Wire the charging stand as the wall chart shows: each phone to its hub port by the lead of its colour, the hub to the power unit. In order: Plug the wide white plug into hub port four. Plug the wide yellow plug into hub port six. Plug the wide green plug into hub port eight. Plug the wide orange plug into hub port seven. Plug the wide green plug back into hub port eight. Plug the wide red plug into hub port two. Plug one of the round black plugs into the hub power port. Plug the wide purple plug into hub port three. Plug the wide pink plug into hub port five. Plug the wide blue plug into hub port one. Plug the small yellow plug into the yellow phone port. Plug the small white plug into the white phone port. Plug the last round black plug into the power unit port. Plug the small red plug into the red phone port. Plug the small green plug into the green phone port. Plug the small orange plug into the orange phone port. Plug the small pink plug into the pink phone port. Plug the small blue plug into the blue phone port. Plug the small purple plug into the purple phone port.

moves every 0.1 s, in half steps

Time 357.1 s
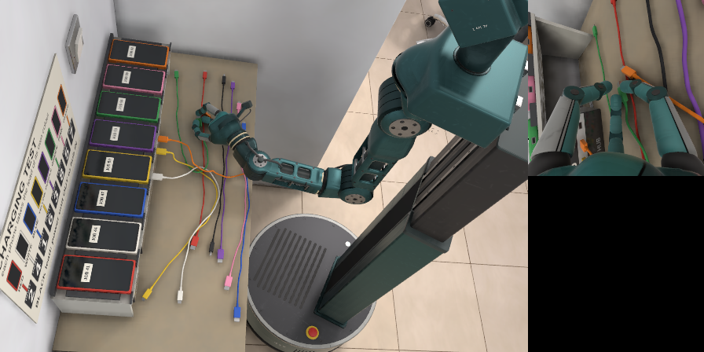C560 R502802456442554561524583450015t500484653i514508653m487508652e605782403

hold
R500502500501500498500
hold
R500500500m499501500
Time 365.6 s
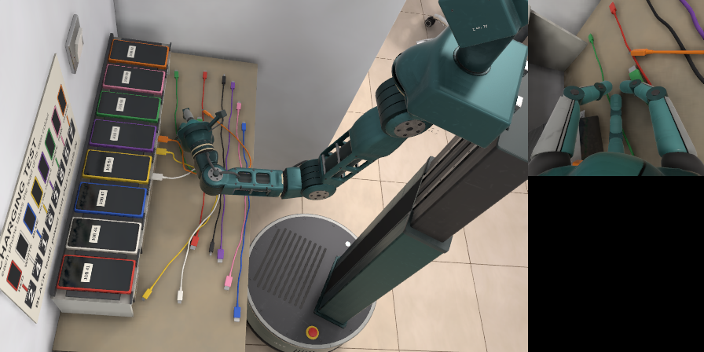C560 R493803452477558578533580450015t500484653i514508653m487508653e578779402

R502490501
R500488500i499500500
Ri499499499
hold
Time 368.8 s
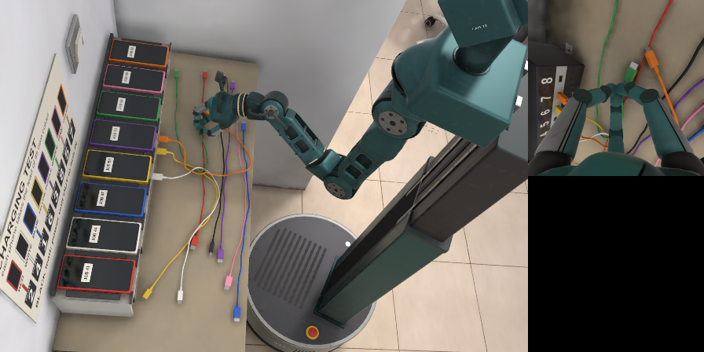C560 R502798449448585509583553486000t500493653i507504653m493504653e598782407

hold
hold
R502512497t500504498
R507524493
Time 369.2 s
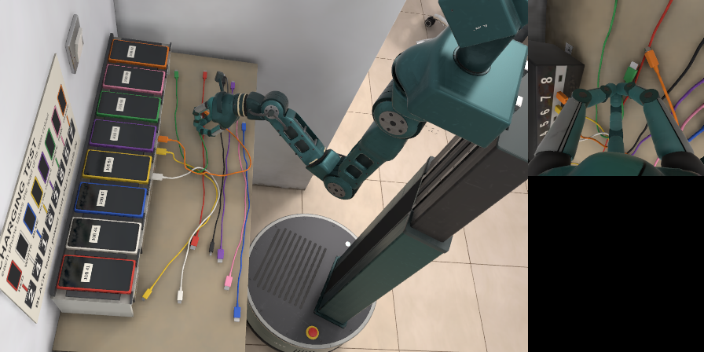C560 R502799449448585509584553486000t500493653i507504653m493504653e598782406

R506526494i496498497
R504522498
R502518501
R502514501t500509496i492495495m509495495
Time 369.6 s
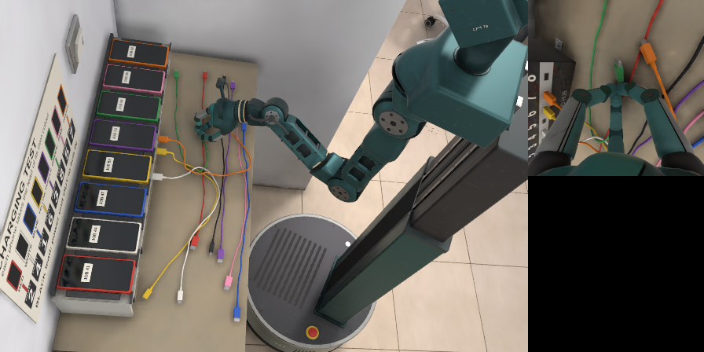C560 R503804448447585509583553486000t500493653i507504652m493504653e601782405

R506508499i491495495m509495495
R512506500t500509496m509495495
R516504501t500509496i491495495m509495495
R521504501
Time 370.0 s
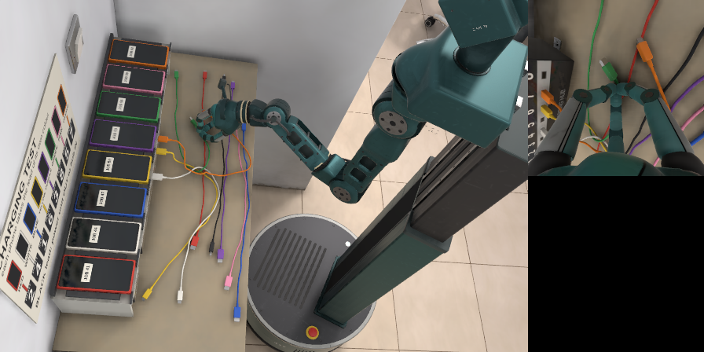C560 R504804448447584509583554486000t500493653i507504652m494504652e602782404

R522506500t500510496i491495495
R517504499i490494495m510494495
R510498499
R503492499t500510495
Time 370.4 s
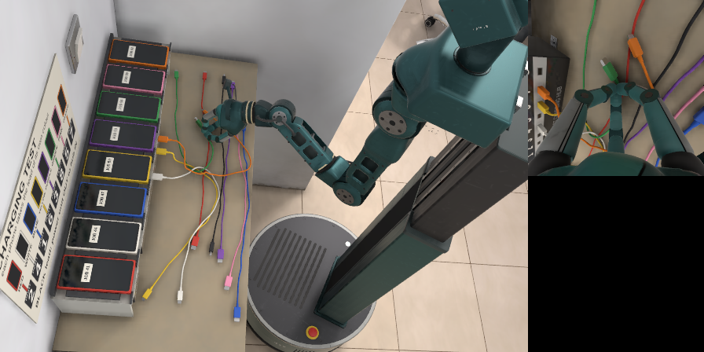C560 R508804448447584509583554486000t500494654i507504653m494504653e604782402

R497478501
R493466500
R494474501
R497490501
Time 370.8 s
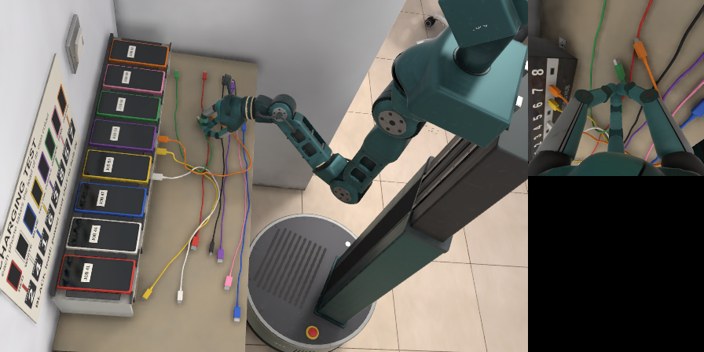C560 R507799448448585509583553486000t500494654i507504653m494504653e602782404

Rt500508495i491495495m509495494
Rt500505497i496497497m505497497
hold
Rt500505497i495497497
R500498500i495497497
R499492502501500506500t500501498i498499498m502499498
R496488502504500512500t500495499i503502499m496502499
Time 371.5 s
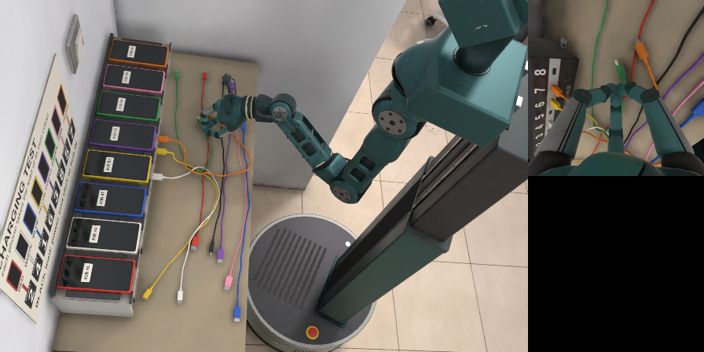C560 R507798448446584509583554486000t500493653i507504653m493504653e602782404

R493494503506504523500t500491499i506504500m493504499
R491500506508508531500m493504500
R493504507509514537500
R494502510509520537500
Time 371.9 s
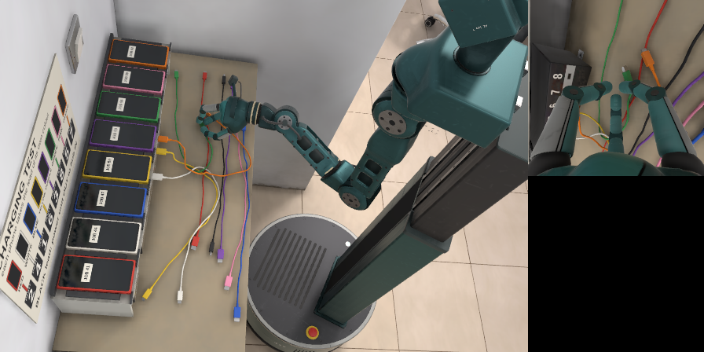C560 R504797449431570517569571485014t500484652i513507653m487508652e609782399

R494500510506526532500
R495500508502528527500
R497502508501524517500t500501501m501500500
R497498505501520513500
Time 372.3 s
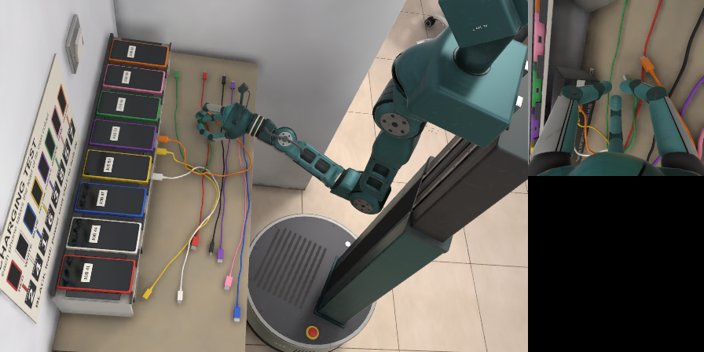C560 R503797452423556532550583476016t500484652i513508653m486508653e614781397

R493488503501516513500t500501500
R495492504499518509500
R497496505495524504500
R497498505493528500500
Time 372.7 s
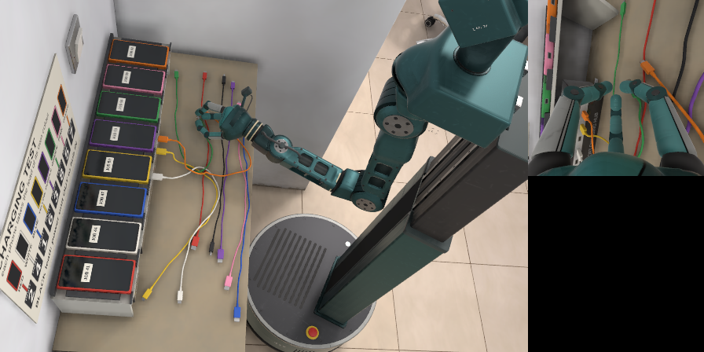C560 R503795453425551543540586468015t500485652i513508653m486508653e614781399

R496498502491526496500
R497500501491522496500
R497508501495514497500
R500516500
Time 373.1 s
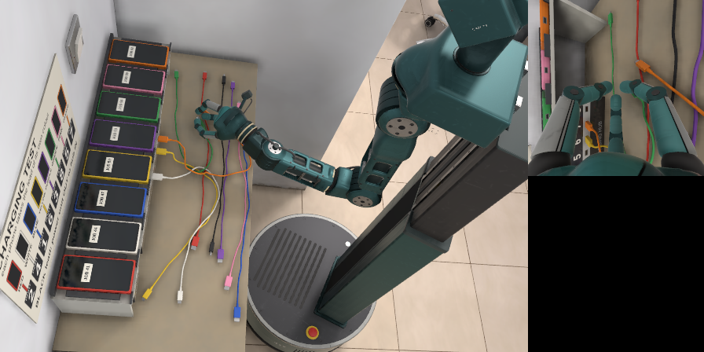C560 R502796454434555551537583458015t500485652i513508653m486508653e611782401

R500514500
R498512499
R495510497
R493508496
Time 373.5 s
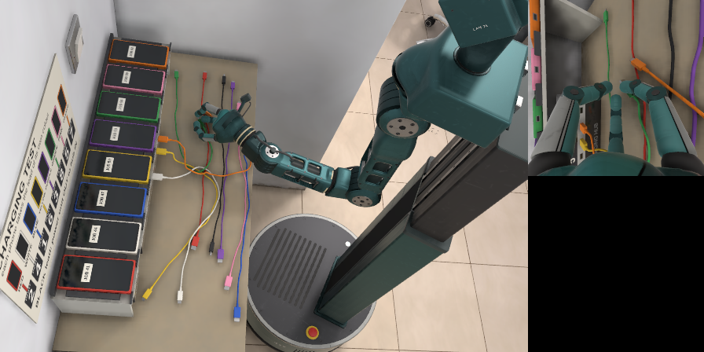C560 R502799453434555551536583458015t500485652i513508653m486508653e611782401

R493506496
R492506495
R491506492
R491508492
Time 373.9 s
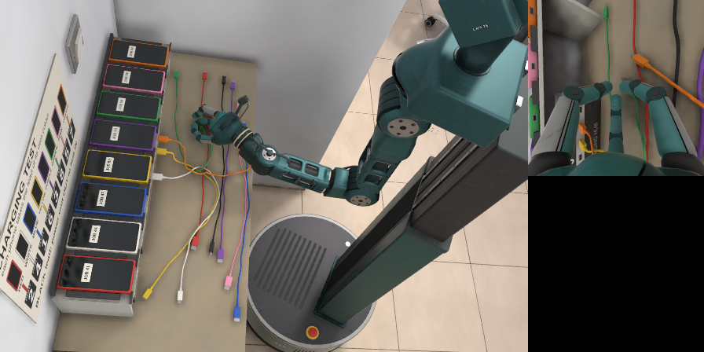C560 R500800452434555551536583458014t500485652i513507652m486508653e610782402

R490510494
R490510494
R492512495
Ri504502502
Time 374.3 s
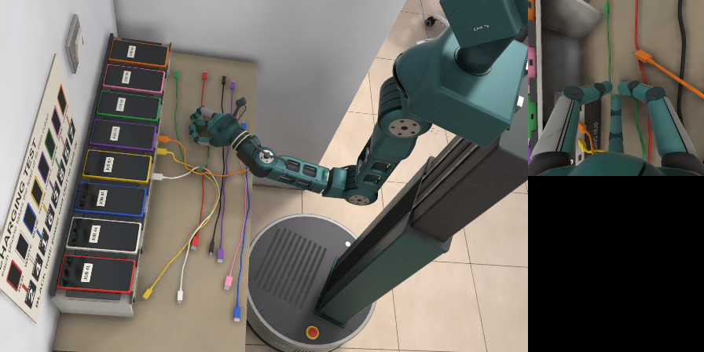C560 R499800451434555552536583458012t500485652i510506651m486508653e608782402

R495510497i505503503
R495508497i506504503
R497506498i507504504
R499500497i508504504
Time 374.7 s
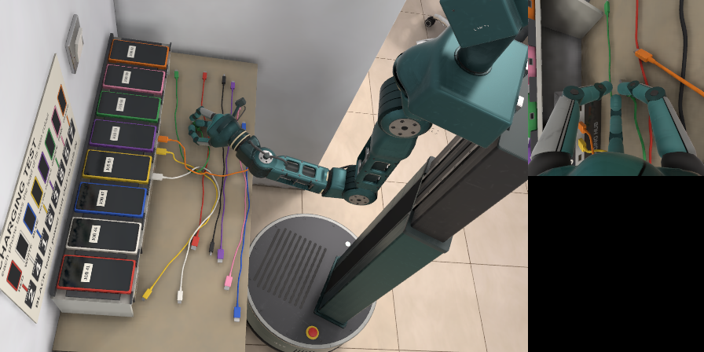C560 R499800451434555551536583458012t500485652i510506651m486508653e608782402

R506496499502500494500i508505504
R513494499505500489500
R519494500508500488500
R516496501508500491500
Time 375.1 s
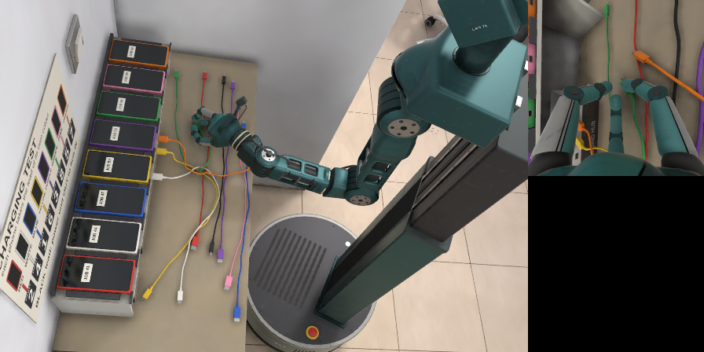C560 R501799451437557553542582461017t500485652i517510654m486508653e610782402

R509498501i498499499
R503500499501500498500i496498498
hold
Ri497498499
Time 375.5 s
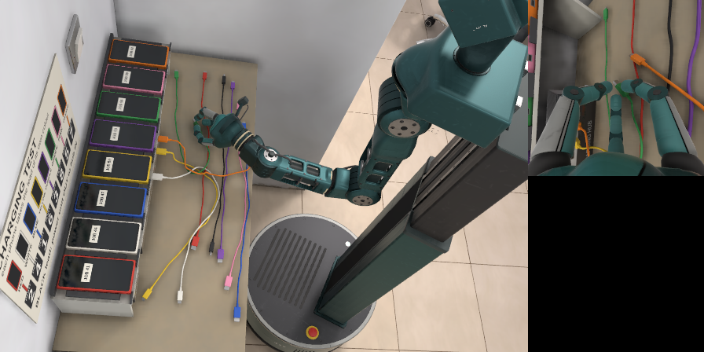C560 R502799451439557554543582462015t500485652i515508653m486508653e611782402

hold
hold
R496498509498518506500
R495496516498534511500
R497498512500526507500
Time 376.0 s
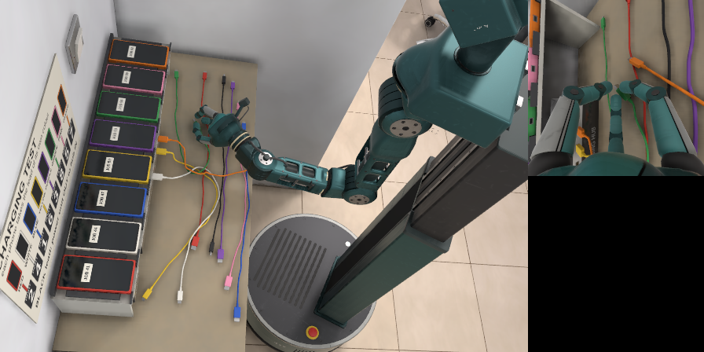C560 R502799453443555561535583457014t500485652i513508653m486508653e606782403

R505502508501510503500
R507504504
R506506502
R502508501
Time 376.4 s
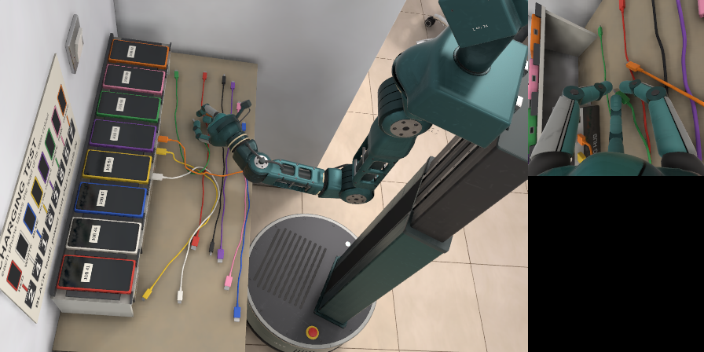C560 R503799454445554564532584456014t500485652i513508653m486508653e606782403

R499508502
R501504503
R505502503
R508502505
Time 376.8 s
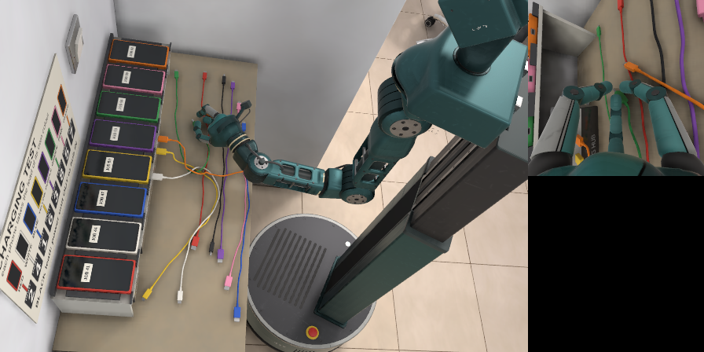C560 R503800454445554563532584456014t500485652i513508653m487507652e606782403

R507504507
R507506507
R506506506m498501501
R505506503
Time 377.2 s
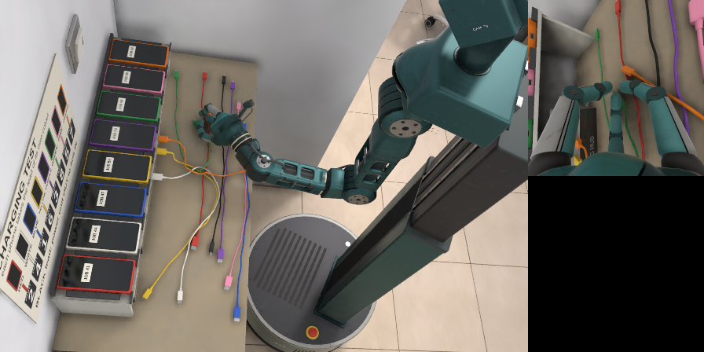C560 R505801455445554564532584456013t500485652i513508653m488507652e607782403

R503508502m497502501
R503508502
R502510504
R501510503m495503502
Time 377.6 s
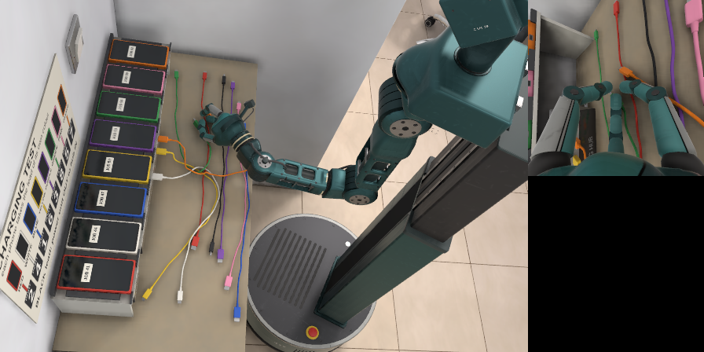C560 R505801456445554563532584456012t500485652i513508653m489506651e608782403

hold
Rm493504504
Rm492504504
Rm492505504
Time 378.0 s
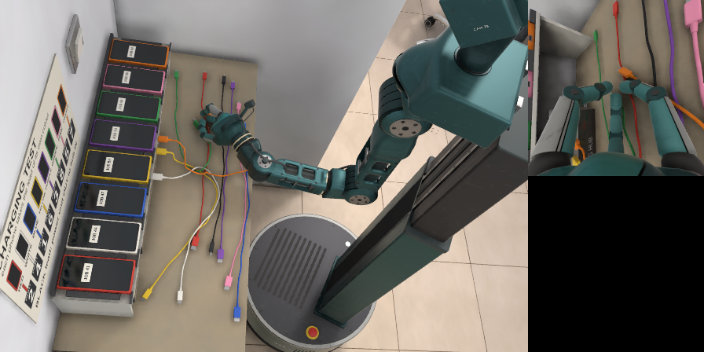C560 R505801456445554563532584456011t500485652i513508653m490506651e608782403

Rm491505504
R499506502m490506505
R499500502
R498492499m489506505
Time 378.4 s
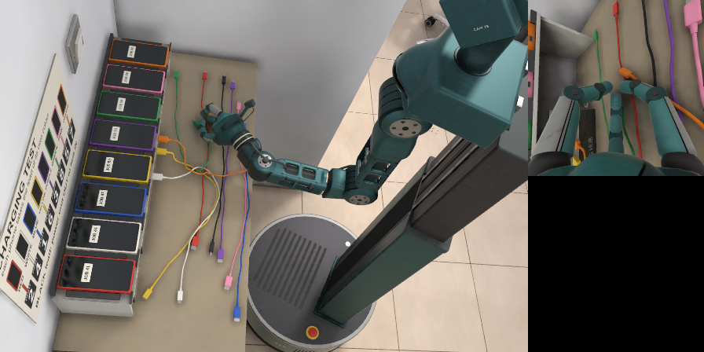C560 R506801456445554563532584456013t500485652i513508653m488507653e608782403

R498488499
R497484498501500498500
R489486491507500493500m498501500
R482490484511500486500m505497497
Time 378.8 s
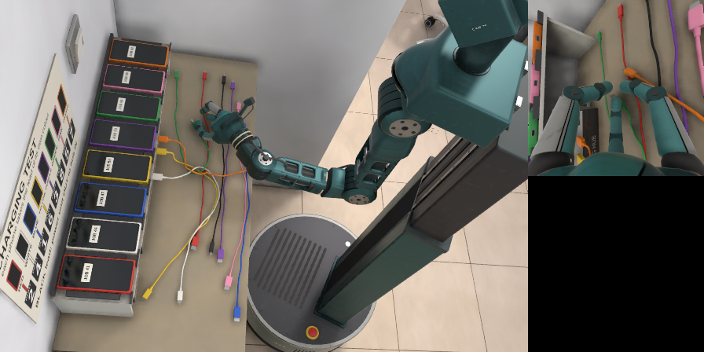C560 R505798455446555564534584457020t500485652i513508653m479512656e607782403

R480496475515500481500m507496497
R484500473515500481500
R487502472515500484500
R491502477511500486500
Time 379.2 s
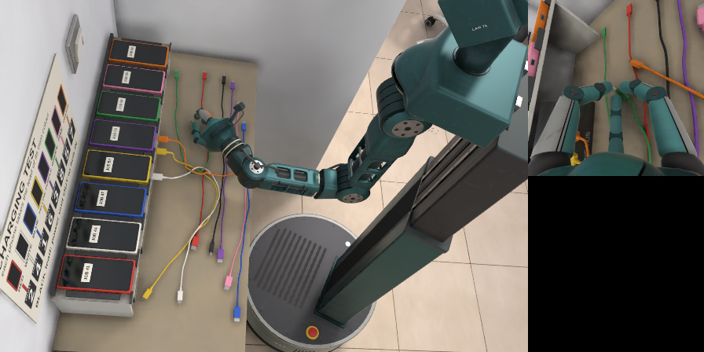C560 R501798450454554571545583466015t500485652i513508653m486508653e602782403

R495502485505500492500
hold
hold
hold
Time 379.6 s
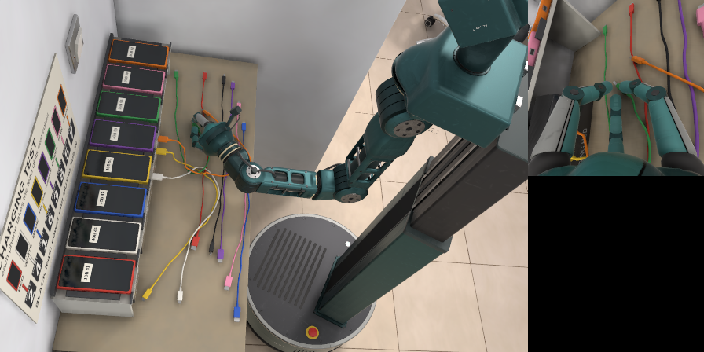C560 R501798448456554572548582468014t500485652i513508653m486508653e601782403

R499492497496508507500
R500486496491516513500
R504488505489514517500
R510496518489506517500
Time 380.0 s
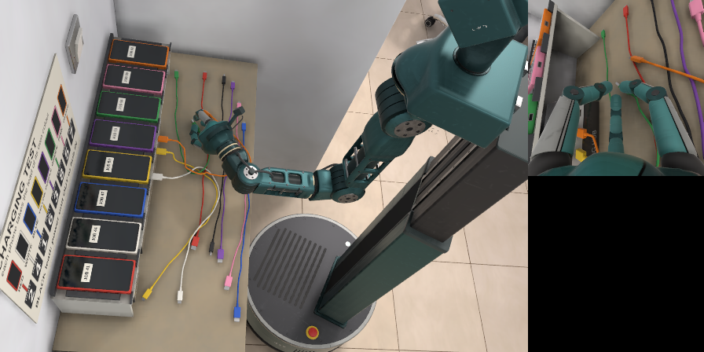C560 R501796448457554572537584460014t500485652i513508653m486508653e599782403

R512504522489500517500
R508508517490500512500
R502508511
R500510504499500502500
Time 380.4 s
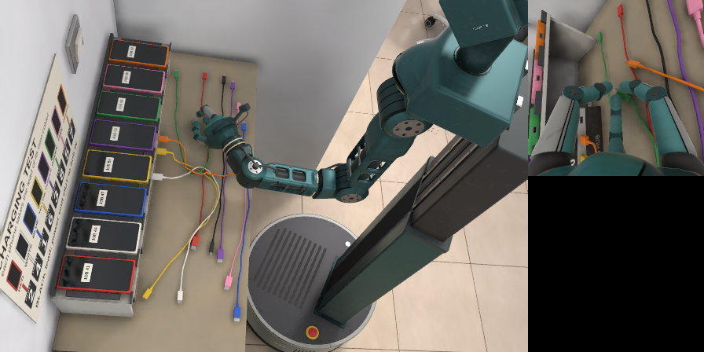C560 R503797452453555569531584455014t500485652i513508653m486508653e601782403

R501510503
R501510506
R505510508
R506510506
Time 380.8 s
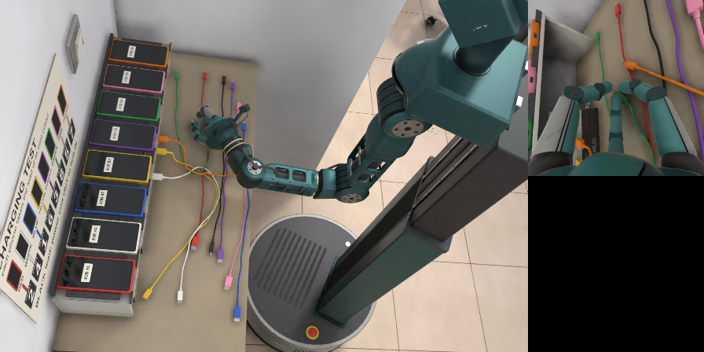C560 R503800453452554569531584455014t500485652i513508653m486508653e602782403

R504510505
R502510504
R502512504
R501512503
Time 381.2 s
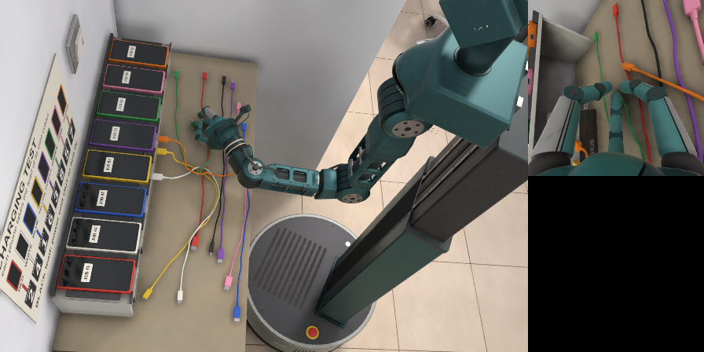C560 R504801453452554569530584455011t500485652i513508653m491505651e602782403

Rm496503502
Rm494504502
Rm493504503
Rm492505503
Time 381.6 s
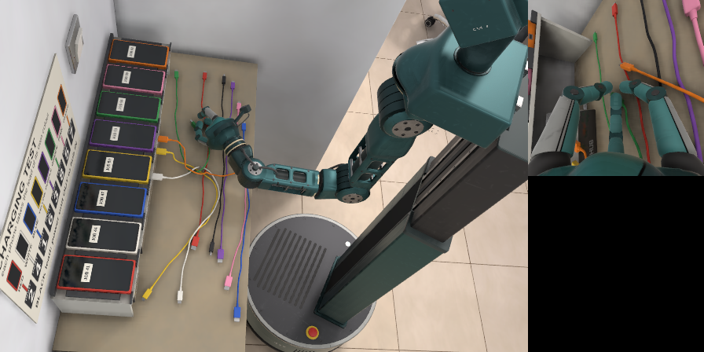C560 R504801453452554569530584455011t500485652i513508653m491505650e602782403

Rm491505504
Rm491505504
Rm490506504
R500508500m490506505
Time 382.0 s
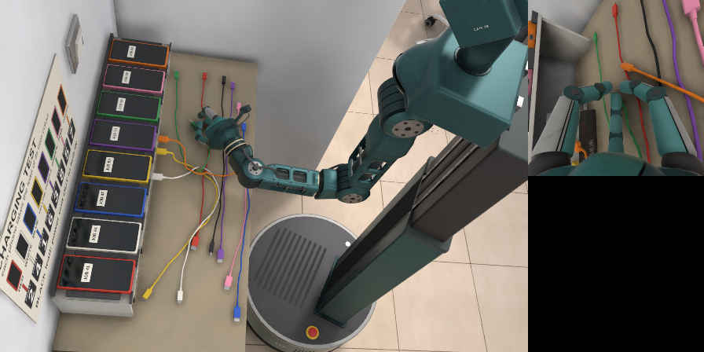C560 R504801454452554569530584455012t500485652i513508653m489506651e602782403

Rm489506505
R500504500t500495501i504503500m484509505
R499498502t500495500m483510504
R497492501m483510504
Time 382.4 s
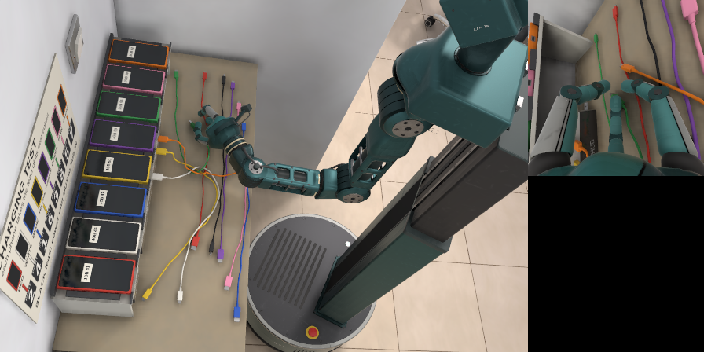C560 R504800454452554569530584455022t500481653i516509653m483510653e603782403

R498486499m485508503
R495484497495500497500
R489484491487498491500m495503501
R485486486481496485500m503499500
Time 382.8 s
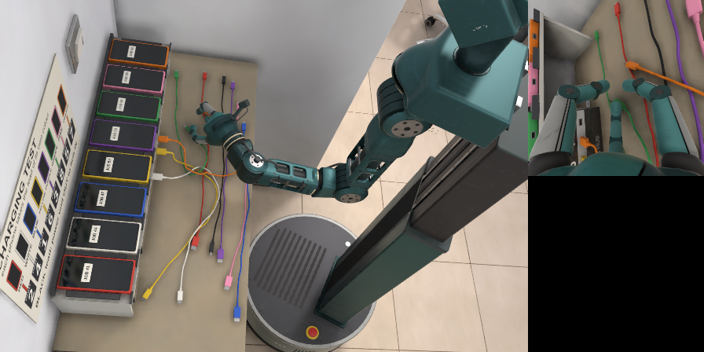C560 R502797452454561565535579450032t500480652i517510653m471517655e601782403

R484494485478494483500m509495498
R487498487482496488500m510494498
R493500493490498494500
Rm504498499
